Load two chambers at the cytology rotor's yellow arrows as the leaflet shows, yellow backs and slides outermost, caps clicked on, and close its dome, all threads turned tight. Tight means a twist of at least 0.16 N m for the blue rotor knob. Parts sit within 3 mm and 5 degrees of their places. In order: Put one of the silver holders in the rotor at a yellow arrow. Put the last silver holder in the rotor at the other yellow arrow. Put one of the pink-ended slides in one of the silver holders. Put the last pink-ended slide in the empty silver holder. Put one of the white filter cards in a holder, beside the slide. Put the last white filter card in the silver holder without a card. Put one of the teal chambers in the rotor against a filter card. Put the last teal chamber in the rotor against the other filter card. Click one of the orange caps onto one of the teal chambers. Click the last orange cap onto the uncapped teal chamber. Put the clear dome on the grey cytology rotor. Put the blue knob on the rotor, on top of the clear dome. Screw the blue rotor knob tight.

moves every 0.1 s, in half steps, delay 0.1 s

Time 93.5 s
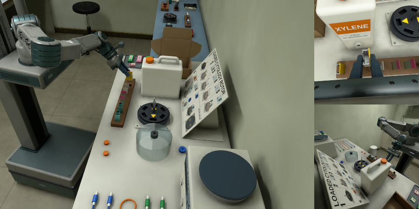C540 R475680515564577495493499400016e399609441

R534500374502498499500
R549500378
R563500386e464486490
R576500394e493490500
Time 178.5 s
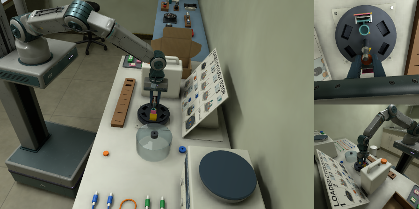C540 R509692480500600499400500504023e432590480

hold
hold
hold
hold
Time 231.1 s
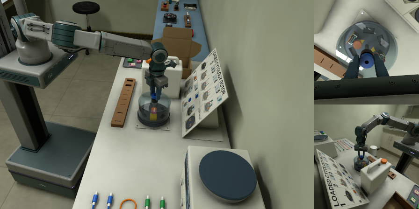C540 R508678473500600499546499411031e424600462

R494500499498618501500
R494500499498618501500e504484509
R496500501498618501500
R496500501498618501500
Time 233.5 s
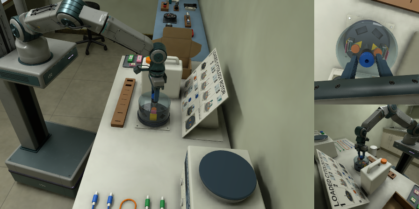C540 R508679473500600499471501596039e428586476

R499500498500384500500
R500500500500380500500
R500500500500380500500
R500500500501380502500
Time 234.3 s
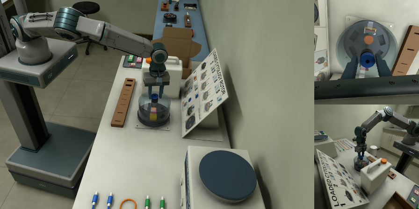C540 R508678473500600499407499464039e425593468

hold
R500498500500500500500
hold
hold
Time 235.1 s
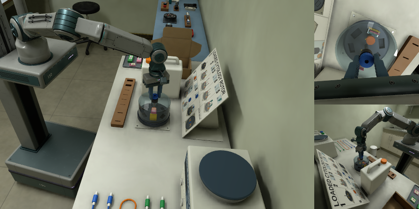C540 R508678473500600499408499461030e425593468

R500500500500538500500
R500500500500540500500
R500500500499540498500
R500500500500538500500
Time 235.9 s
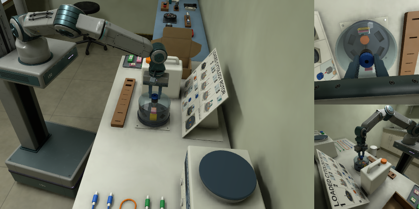C540 R508678473500600499401500515030e426590470

R500500500500494500500
hold
hold
hold
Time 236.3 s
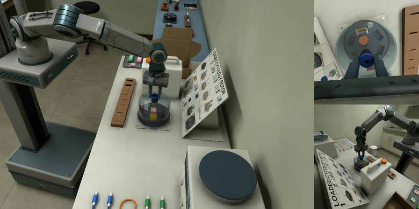C540 R508678473499600499401500517030e426590470

hold
R500500500500498500516
hold
hold
hold
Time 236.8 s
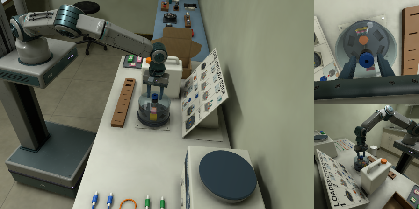C540 R508679473499600499401499516046e426591470

R500494500
R498470501
R492446503
R465432509
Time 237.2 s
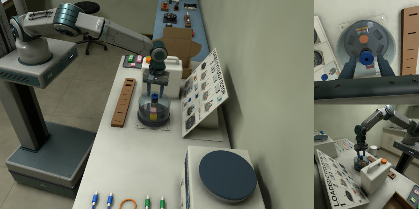C540 R507673473499600499401500516046e424587470

R433434518
R405444527
R397456533
R411470528
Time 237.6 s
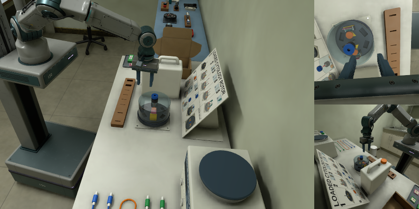C540 R490661478500600499401500516046e410569468

R437480521
R466490511
hold
hold
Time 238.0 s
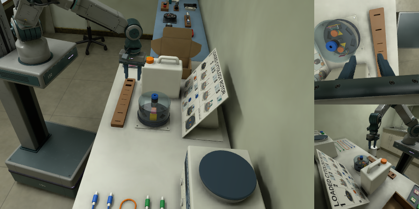C540 R481658481500600499401500516046e403563469

hold
hold
hold
hold
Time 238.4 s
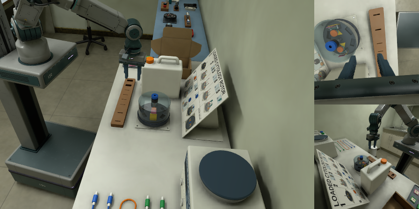C540 R482658481499600499401499516046e404563469

hold
hold
hold
hold
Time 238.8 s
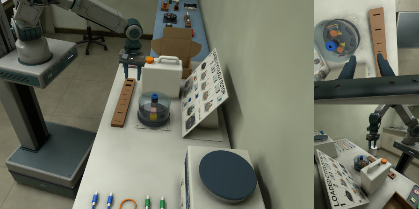C540 R482659481499600499401499516046e404563469

done
